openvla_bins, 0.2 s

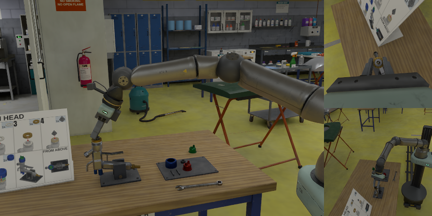R -236 89 1013, -48 84 24, 2 -26 96, 28. Base. Camera 1383, -2 -97 -26

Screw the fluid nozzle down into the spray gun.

128 128 128 127 69 112 65 128 128 128
